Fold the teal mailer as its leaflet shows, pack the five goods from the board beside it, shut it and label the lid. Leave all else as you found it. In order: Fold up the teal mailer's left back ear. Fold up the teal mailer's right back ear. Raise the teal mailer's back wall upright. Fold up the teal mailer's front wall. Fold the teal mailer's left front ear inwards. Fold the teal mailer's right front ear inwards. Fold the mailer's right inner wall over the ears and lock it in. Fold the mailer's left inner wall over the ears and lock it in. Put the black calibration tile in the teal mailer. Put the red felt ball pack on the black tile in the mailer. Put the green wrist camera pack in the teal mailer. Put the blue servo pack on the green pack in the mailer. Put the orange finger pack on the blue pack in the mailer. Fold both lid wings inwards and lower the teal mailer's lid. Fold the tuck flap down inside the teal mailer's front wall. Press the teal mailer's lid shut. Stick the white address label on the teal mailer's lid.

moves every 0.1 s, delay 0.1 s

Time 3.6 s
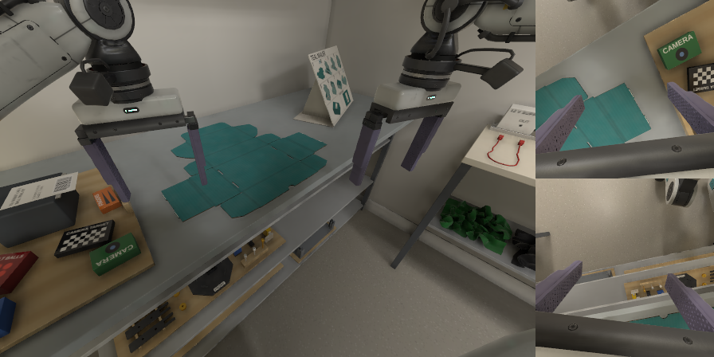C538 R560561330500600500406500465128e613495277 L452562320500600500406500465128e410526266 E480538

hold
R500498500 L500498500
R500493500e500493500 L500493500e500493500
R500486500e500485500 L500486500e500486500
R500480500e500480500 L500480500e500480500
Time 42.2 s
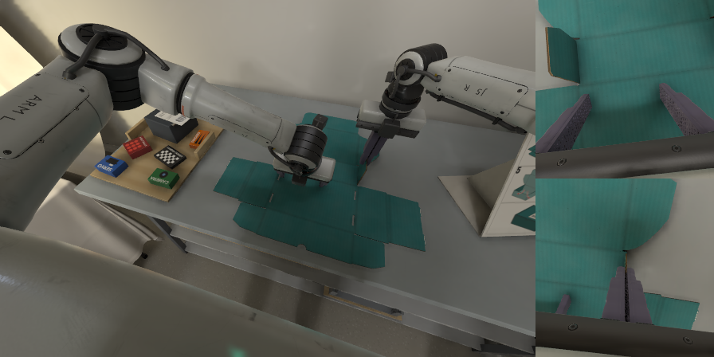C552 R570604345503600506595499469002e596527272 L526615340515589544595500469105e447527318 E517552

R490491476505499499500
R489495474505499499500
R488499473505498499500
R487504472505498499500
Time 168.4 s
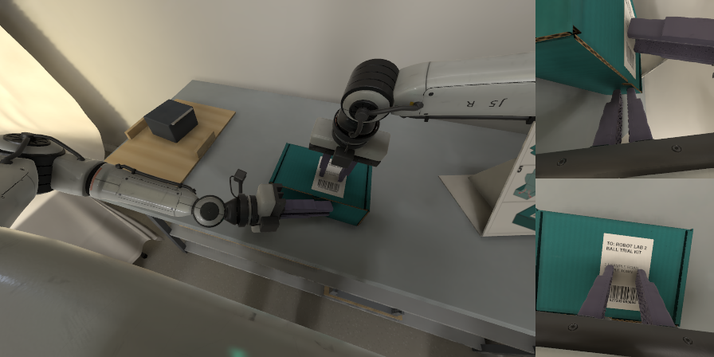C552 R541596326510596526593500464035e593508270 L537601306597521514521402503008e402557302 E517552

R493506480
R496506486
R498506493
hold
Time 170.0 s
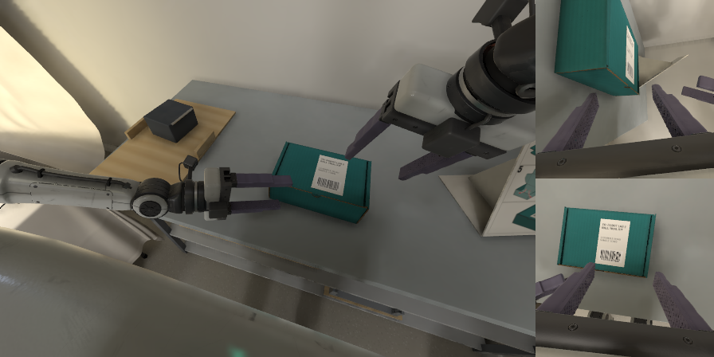C552 R550563308493593535593519468090e616497243 L508593313595524520524403505082e380544286 E517552

R502495498 L457486516499498501500
L461488515499498501500
L471491511
R500500500 L481495507500499500500
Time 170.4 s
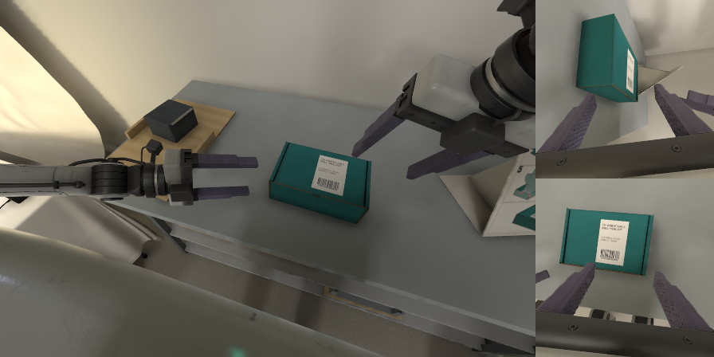C552 R551562307492593536593520468090e618497239 L490588319594526523525403506089e371533273 E517552

L491498504
L498499501
hold
hold
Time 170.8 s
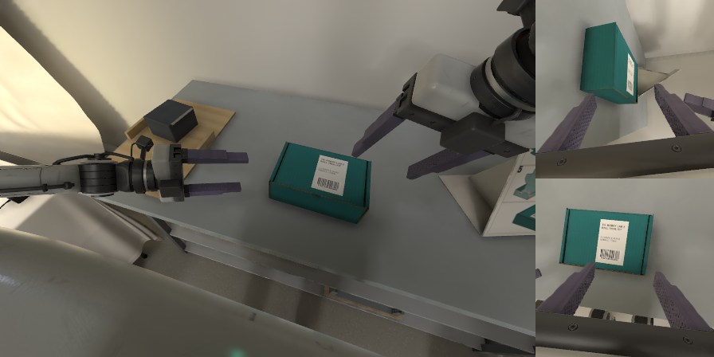C552 R551562307492593536593520468090e618497239 L487587321594526524525403506089e369533268 E517552

hold
hold
hold
hold
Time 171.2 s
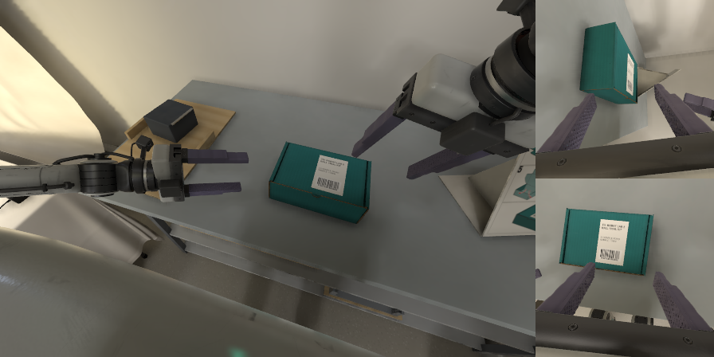C552 R551562307492593536593520468090e618497239 L487587321594525524525403506089e369533268 E517552

hold
hold
hold
hold
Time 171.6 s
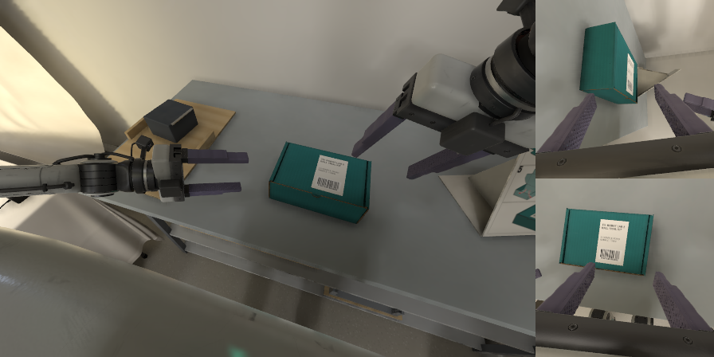C552 R551562307492593536593520468090e618497239 L487587321594525524525403506089e369533268 E517552

done
